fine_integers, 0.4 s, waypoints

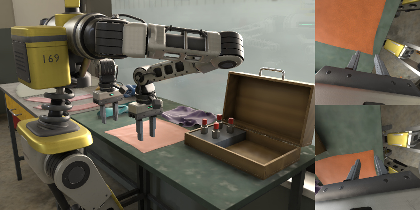R 221 -113 818, 0 0 -100, -100 -3 0, 41. L 213 125 816, 0 0 -100, -100 -2 0, 42. Base. Camera -343 -896 1207, 59 76 -28, 78 -62 -1
22089,-11322,81823,-22481,21917,-17,4128,21270,12518,81648,-22453,21923,-51,4190,0,0,0

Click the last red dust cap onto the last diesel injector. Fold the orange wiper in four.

21354,-11126,77358,-21366,23014,-35,4128,20846,12822,77455,-24204,20000,12,4190,-10,-1,1
